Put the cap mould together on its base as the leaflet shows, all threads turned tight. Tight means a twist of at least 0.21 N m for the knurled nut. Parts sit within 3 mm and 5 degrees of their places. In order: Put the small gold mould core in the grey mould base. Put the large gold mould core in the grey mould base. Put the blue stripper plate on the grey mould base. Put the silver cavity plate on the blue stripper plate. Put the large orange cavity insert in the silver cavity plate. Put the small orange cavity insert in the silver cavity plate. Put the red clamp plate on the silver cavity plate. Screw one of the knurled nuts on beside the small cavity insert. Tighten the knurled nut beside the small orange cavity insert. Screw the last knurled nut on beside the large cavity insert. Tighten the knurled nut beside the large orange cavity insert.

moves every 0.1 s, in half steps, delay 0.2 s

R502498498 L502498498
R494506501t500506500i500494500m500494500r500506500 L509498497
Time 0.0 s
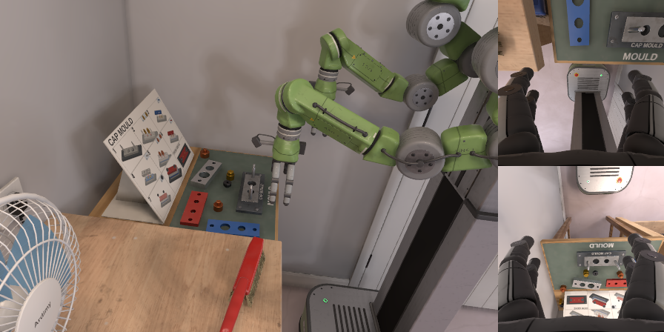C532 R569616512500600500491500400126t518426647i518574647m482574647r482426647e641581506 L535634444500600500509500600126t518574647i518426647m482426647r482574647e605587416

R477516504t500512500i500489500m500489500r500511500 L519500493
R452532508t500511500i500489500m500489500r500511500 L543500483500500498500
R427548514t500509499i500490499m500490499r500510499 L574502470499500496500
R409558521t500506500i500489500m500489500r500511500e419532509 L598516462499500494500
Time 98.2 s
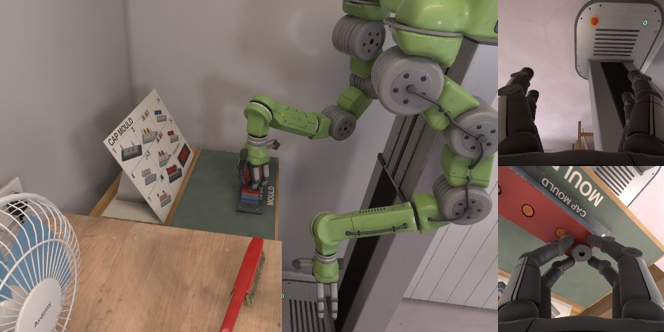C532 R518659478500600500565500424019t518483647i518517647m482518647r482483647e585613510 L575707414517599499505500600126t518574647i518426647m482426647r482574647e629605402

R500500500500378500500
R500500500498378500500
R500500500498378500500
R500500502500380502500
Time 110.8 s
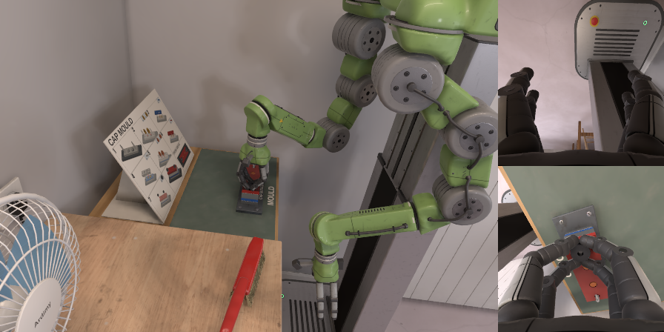C532 R518659477500600500410500543000t519490645i518506646m482507645r482493645e582624509 L575707414517599499505500600126t518574647i518426647m482426647r482574647e629605402

hold
R502498502500492500500
R502498502500484500500t500504498i500491495m500491496r500508496
R502498500500474500500t500498500i500502499m500502499r500498499
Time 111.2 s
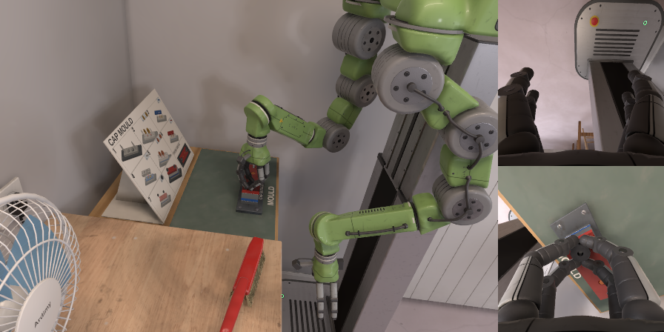C532 R518659477500600500416500554000t519490645i518506646m482507645r482493645e582624509 L575707414517599499505500600126t518574647i518426647m482426647r482574647e629605402

R502498500500460500500t499493502i500510501m500509501r500491501
R502498500500428500500t499493502i500510501m500511502r500491501
R502500502500398500500t499493502i500509501m500510502r500491501
R502500502500382500500t500498500m500505500r500496500
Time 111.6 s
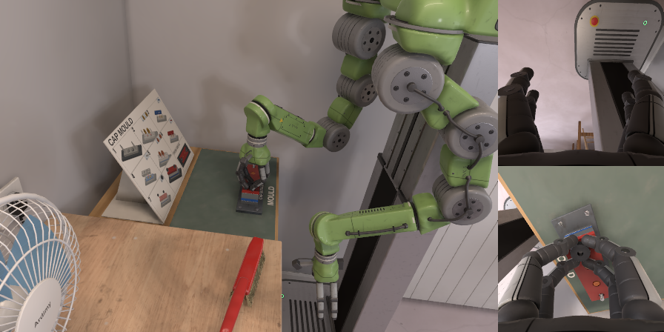C532 R518659477500600500407500537007t519488645i518510646m482509645r482489646e582624509 L575707414517599499505500600126t518574647i518426647m482426647r482574647e629605402

R500500500500378500500i500501500m500501500r500499500
R500500500500378500500
R500500500500378500500r500501500
R500500500500378500500
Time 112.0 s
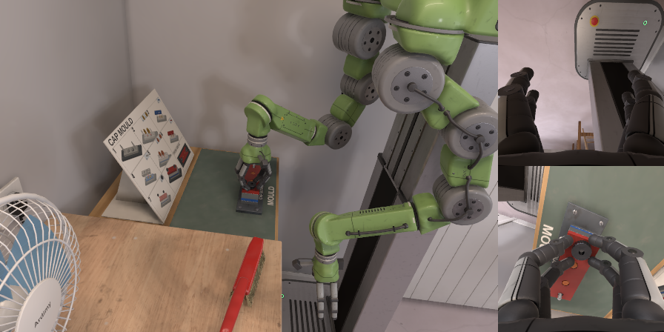C532 R518659478500600500409500459020t518482647i518518647m482518646r482482646e583621510 L575707414517599499505500600126t518574647i518426647m482426647r482574647e629605402

R500500500500378500500
R500498500500378500500
R500500502500378500500
R500500502500378500500
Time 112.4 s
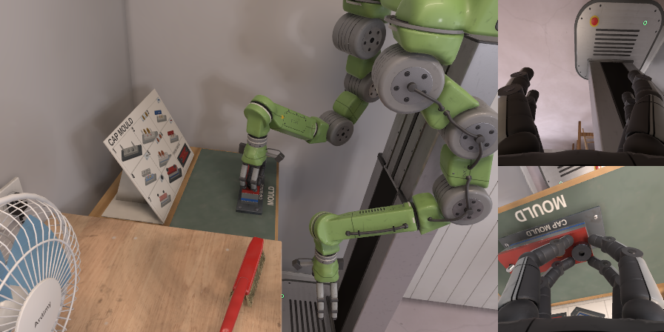C532 R518659477500600500476500403019t518483646i518518647m482518647r482483646e584618510 L575707414517599499505500600126t518574647i518426647m482426647r482574647e629605402

R500500500500378500500
R500500500500378500500
R502500500500378500500
R500498500500378500500
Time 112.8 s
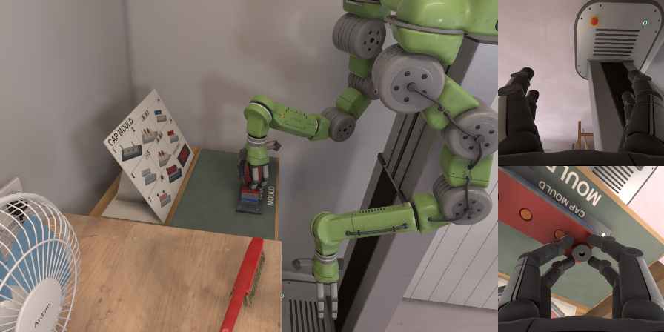C532 R518659478500600500561500421019t518483646i518518647m482518647r482483646e585615510 L575707414517599499505500600126t518574647i518426647m482426647r482574647e629605402

R500498500500378500500
R500500500500378500500
R500500502500378500500
R500500502498378500500
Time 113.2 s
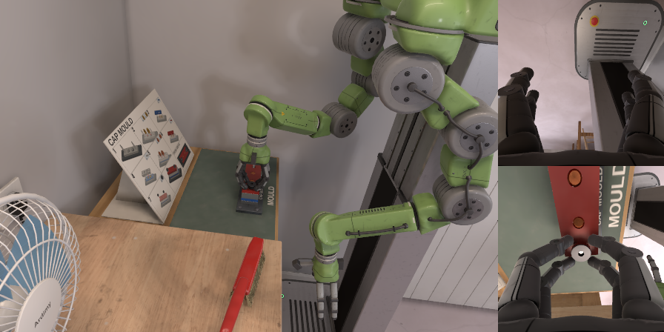C532 R518659477500600500600500498019t518483646i518518647m482518647r482483646e585611511 L575707414517599499505500600126t518574647i518426647m482426647r482574647e629605402

R500500502498378500500
R500500500500378502500
R500498500500378502500
R502500500500378500500e504464503 Le500502500
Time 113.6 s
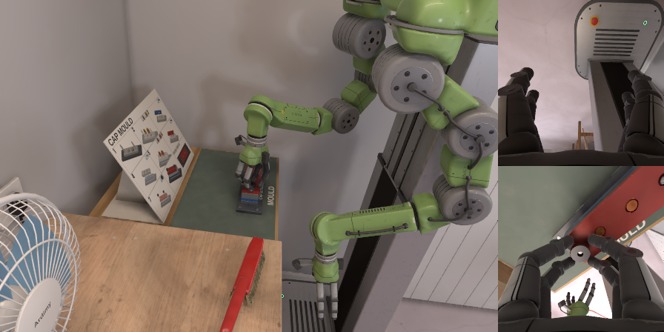C532 R518659478501600500564500577019t518483646i518518647m482518647r482483646e586607511 L575707414517599499505500600126t518574647i518426647m482426647r482574647e629605402

R500500500500378500500
R500500500500378500500e502494500
R500500500500386500500
R500500502500426500500
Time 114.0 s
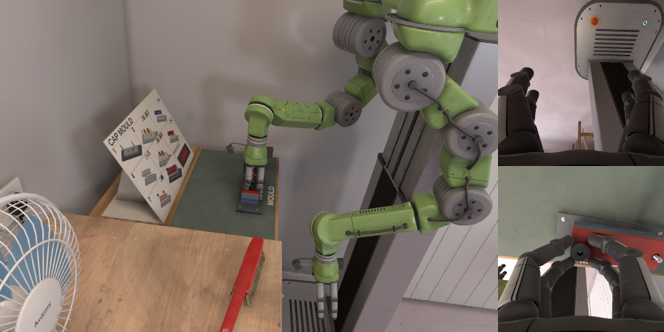C532 R518659477500600500480500598019t518483646i518518647m482518647r482483646e587601511 L575707414517599499505500600126t518574647i518426647m482426647r482574647e629605402

hold
hold
hold
R500498500500504500500t500504500i500495500m500495500r500505500
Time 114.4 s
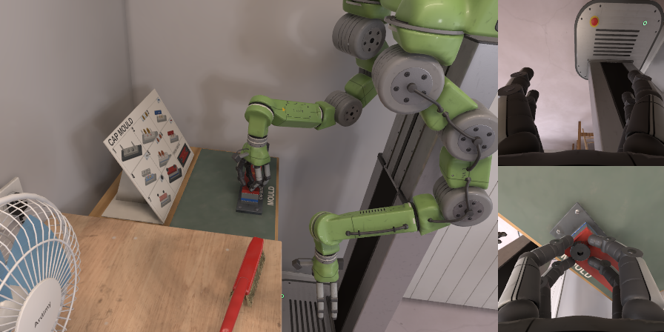C532 R518659478500600500432500573019t518483646i518518647m482518647r482483646e587601511 L575707414517599499505500600126t518574647i518426647m482426647r482574647e629606402

R500496500500508500500
R500496500500514500500t500504500i500495500m500495500r500505500
R500498500500518500500t500505500i500495500m500495500r500505500
R500500500500528500500t500505500i500495500m500495500r500505500
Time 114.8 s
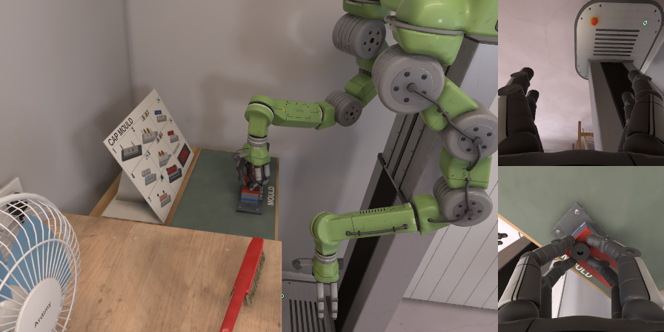C532 R518659478500600500434500575013t518485646i518515647m482515647r482486647e587601511 L575707414517599499505500600126t518574647i518426647m482426647r482574647e629606402

R500500500498544500500t500499500i500494500m500495500r500505500
R500500502498574500500i500494500m500494500r500505500
R500502502500602500500t500501499i500496499m500498499
R500502500500618500500t500508498i500494497m500493497r500507497
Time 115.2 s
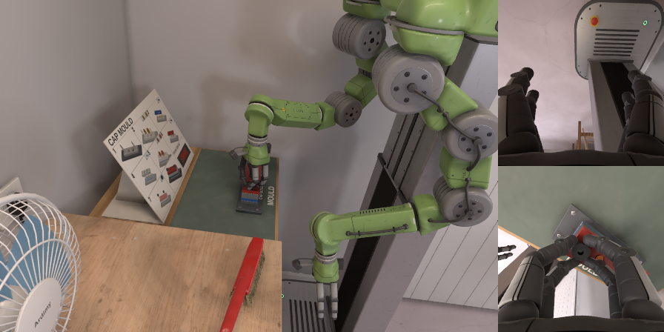C532 R518658477500600500452500588007t518488647i518511647m482510647r482490647e587602511 L575707414517599499505500600126t518574647i518426647m482426647r482574647e629606402

R500502500500620500500t500512496i500487493m500487493r500513493
R498500500500620498500t500513495i500483491m500482491r500518491
R498500500500622498500t500512495m500484492r500516492
R498500500500622500500m500485492
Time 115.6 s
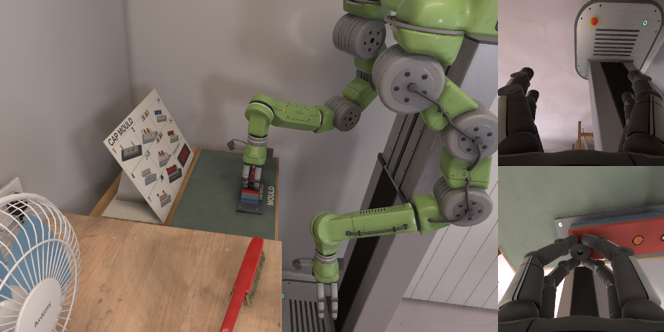C532 R518659477500600499530501596003t519489647i518508647m482508647r482492647e587606511 L575707414517599499505500600126t518574647i518426647m482426647r482574647e629606402

R498498502502620500500t499509496
R498498502502620500500m500485493
R498498502500622500500
R498498502500622500500
